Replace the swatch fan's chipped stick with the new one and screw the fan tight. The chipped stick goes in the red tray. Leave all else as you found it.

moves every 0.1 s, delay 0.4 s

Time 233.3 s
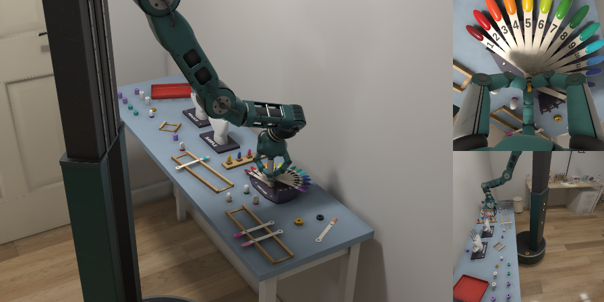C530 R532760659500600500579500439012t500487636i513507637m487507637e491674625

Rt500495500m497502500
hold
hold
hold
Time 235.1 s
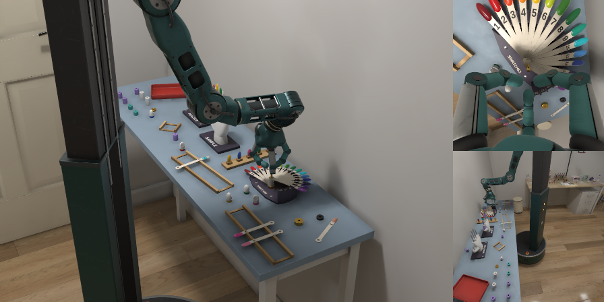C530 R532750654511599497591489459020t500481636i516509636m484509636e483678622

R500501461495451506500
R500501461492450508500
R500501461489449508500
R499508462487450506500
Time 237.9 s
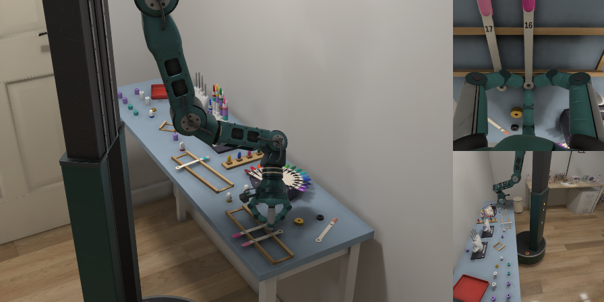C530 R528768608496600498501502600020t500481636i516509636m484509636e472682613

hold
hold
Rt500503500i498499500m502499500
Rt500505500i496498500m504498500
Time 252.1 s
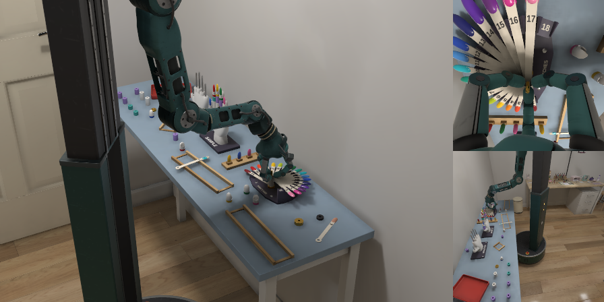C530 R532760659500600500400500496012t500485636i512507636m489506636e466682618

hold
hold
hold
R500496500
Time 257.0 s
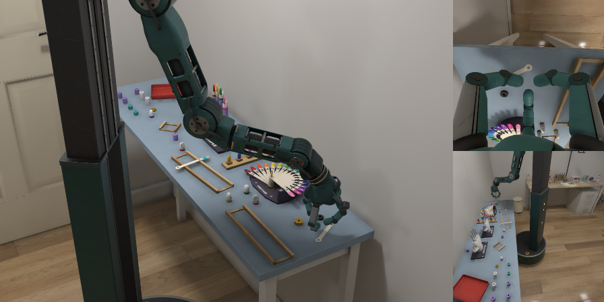C530 R563758593500600501400500501020t500482636i516509636m484509636e484678605

hold
R501503500
R501509500500501500500
R500511500
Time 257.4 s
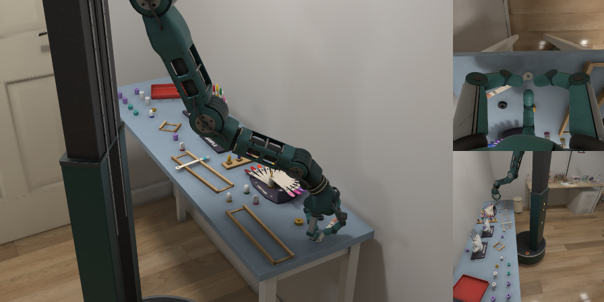C530 R563765593500600500400500503020t500482636i516509636m484509636e487677604

R499509500
R499507500
R500506500
R500505500
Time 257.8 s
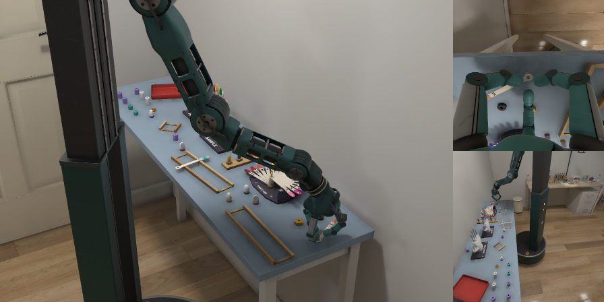C530 R563766593500600500400500504020t500482636i516509636m484509636e488677604

R500503500
R500502500
hold
hold
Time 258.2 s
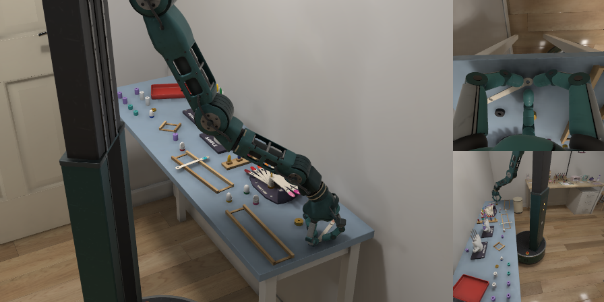C530 R563770593500600500400500504020t500482636i516509636m484509636e491676604

Rt500504500i497499500m502499500
Rt500505500i496498500m504498500
Rt500505500
Rt500504500i496498500m504498500
Rt500499500i496498500m500500501
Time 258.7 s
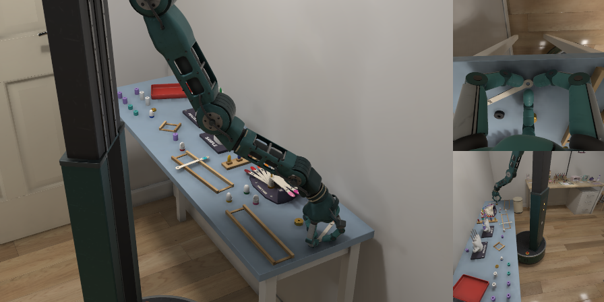C530 R563771593500600500400500504020t500482636i516509636m484509636e492675603

Ri496498500
Rt500501499i499499499m502499499
hold
hold
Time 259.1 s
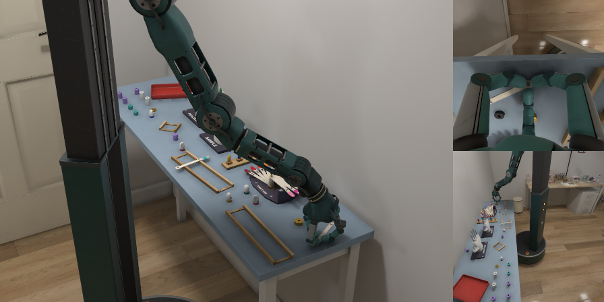C530 R563771593500600500400500504012t500486637i512507636m486508637e492675603

hold
R500494500
R500485500
R500472500
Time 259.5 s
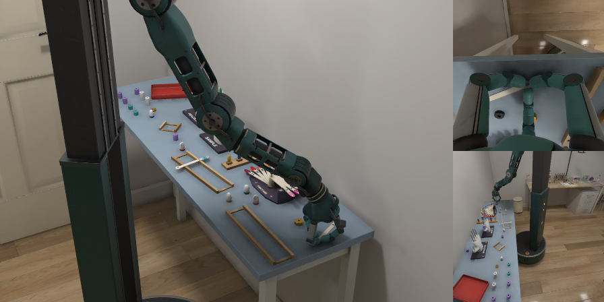C530 R563771593500600500400500504011t500485637i510506636m487508637e492675603

R499462502500498500500
R496460508500486500500
R494466514500473500500
R492479519500463501500
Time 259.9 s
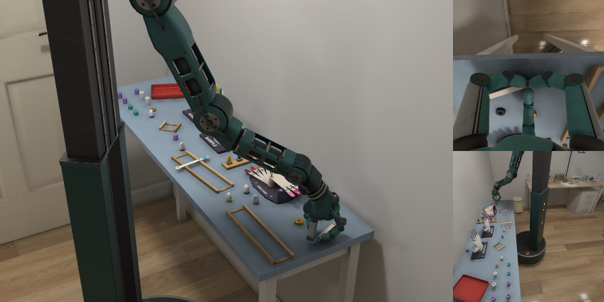C530 R563768593500600500400500504011t500486637i510506636m487508637e489676604

R491491522501458501500
R491497523501457500500
R492499523501457500500
R491500523501456500500
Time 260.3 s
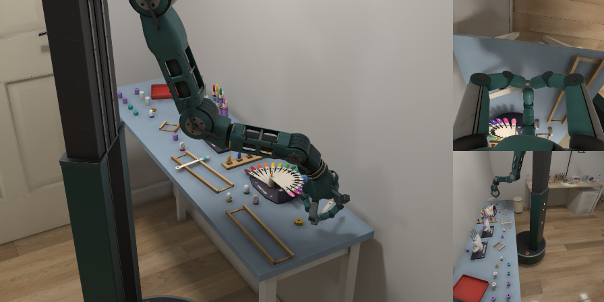C530 R561753595500600500401500490011t500486637i510506636m487508637e480680605

R491501523500456500500
R491500523500457500500
R491500523500457501500
R490500523501457501500
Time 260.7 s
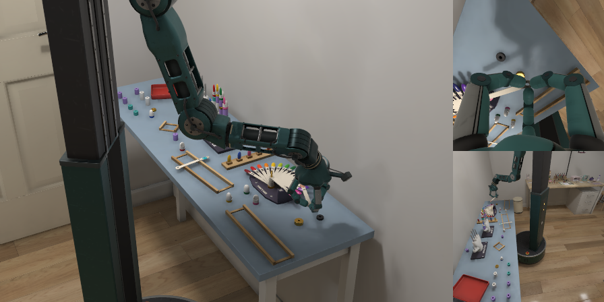C530 R557749606500600500430500428011t500486637i510506636m487508637e480679605

R490500523500457501500
R490500523498457500500
R490500523497457499500
R490500523496457497500
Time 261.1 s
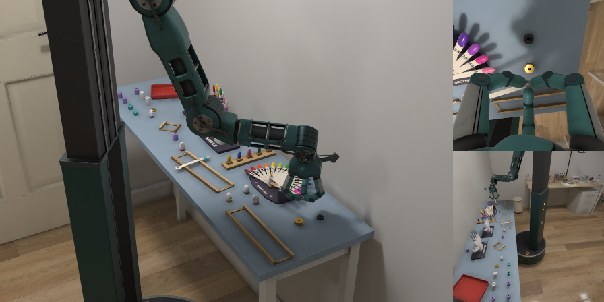C530 R552749615501600499489499401011t500486637i510506636m487508637e486678606

R490500523495457496500
R489500523495457495500
R489500523495457493500
R489500523496457490500
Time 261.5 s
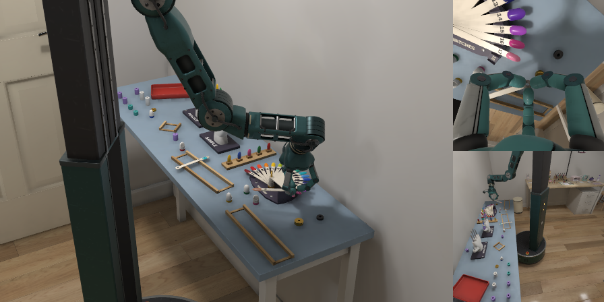C530 R548749624501600498545498411011t500486637i510506636m487508637e491676611

R489500522498457488500
R489500521500457490500
R490500522501457494500
R491500522501457498500
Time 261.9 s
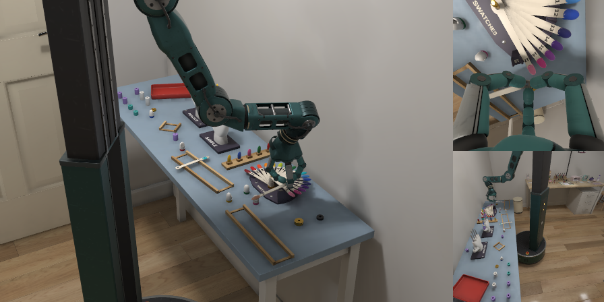C530 R543749635514599495592485464011t500486637i510506636m487508637e489676617

R491500522499457502500
R492500523495457506500
R492500523491458509500
R493503522487463511500
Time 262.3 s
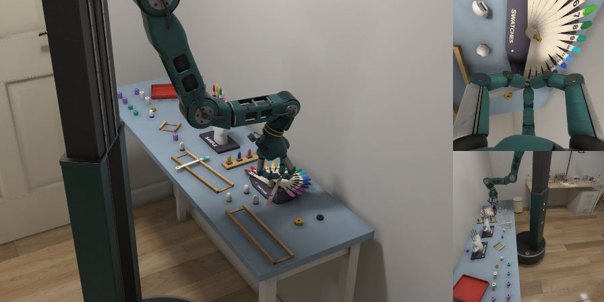C530 R539749644527596505594472519011t500486637i510506636m487508637e479679620

R494505518484470510500
R497503511488483506500
hold
hold
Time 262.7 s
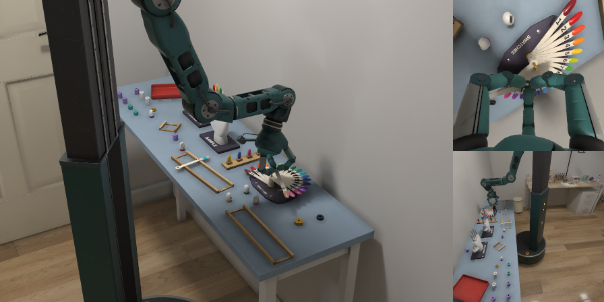C530 R534749655512598515559481579011t500486637i510506636m487508637e483677626

R500500498501500500500
hold
R500500500500500500500
R500500501500502500500
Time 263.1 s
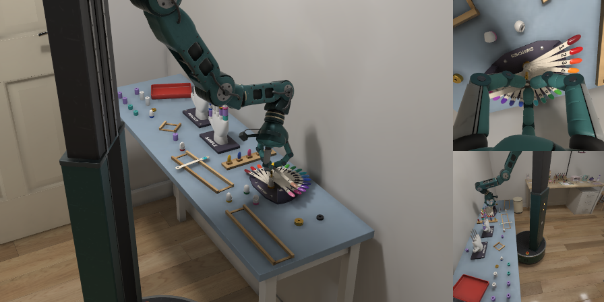C530 R532751660500600500535500594011t500486637i510506636m487508637e490672637

R500501500500508500500
R500502499500514500500
R500502500500518500500
R500502500500517500500
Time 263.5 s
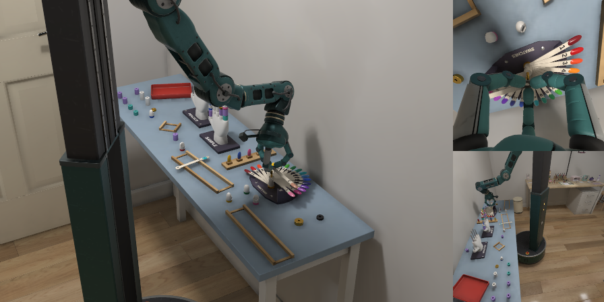C530 R532751659500600500535500594011t500486637i510506636m487508637e490672637

R500503500500511500500
R500503500
R500503500
R500503500
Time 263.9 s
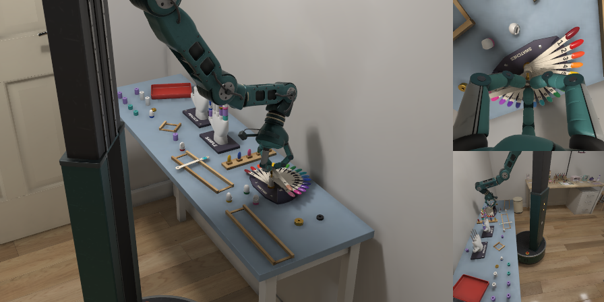C530 R532752659500600500551500586011t500486637i510506636m487508637e492670637

R500504500
R500505500
R500507500
R500508500
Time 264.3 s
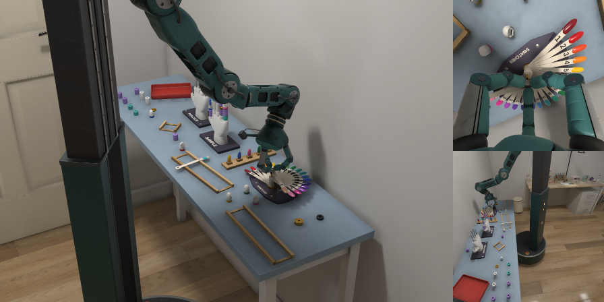C530 R532753659500600500560500580011t500486637i510506636m487508637e494670637

R500508500
R500508500
R500507500
R500505500t500501500m502500499
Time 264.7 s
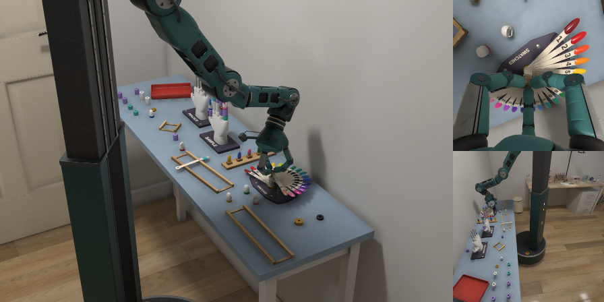C530 R532755659500600500559500580011t500486637i510506636m487508637e495669638

Rt500501500m501500500
Rt500499500m499500500
Rt500498500i501501500m499501500
Rt500497500i502501500m498501500
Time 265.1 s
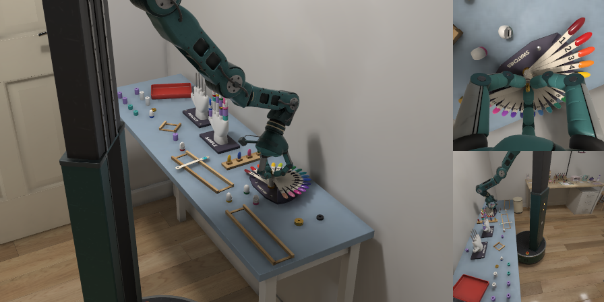C530 R532759659500600500559500580011t500486637i511506636m487508637e497666640

Rt500496500i505503501m497502500
Rm498501500
hold
hold
